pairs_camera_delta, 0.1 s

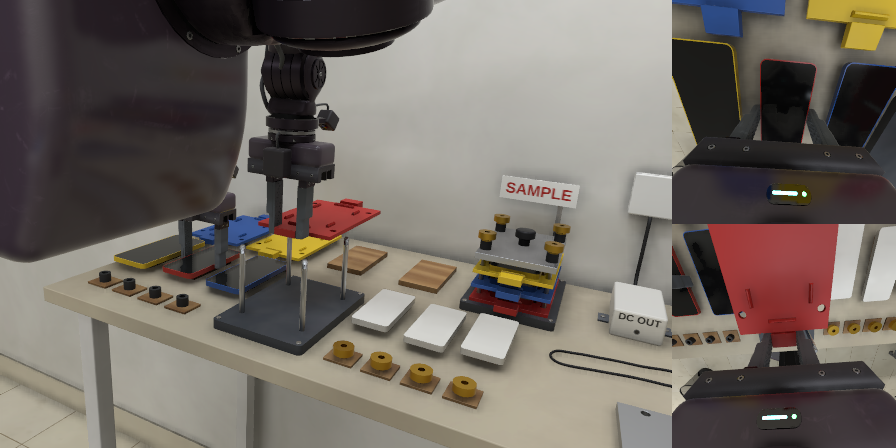R -66 4 743, -6 96 27, 89 17 -43, 33. L -237 58 948, -6 96 28, 89 17 -43, 65. Base. Camera 354, 6 -96 -28

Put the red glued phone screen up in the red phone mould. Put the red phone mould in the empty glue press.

R: position x=-10 y=+7 z=-22 rotation rx=+0.0 ry=-0.1 rz=+0.1 grip=-33 | L: position x=+0 y=+0 z=+0 rotation rx=-0.1 ry=+0.0 rz=+0.0 grip=-10 | base forward=+0 left=+0 turn_left=+0.0
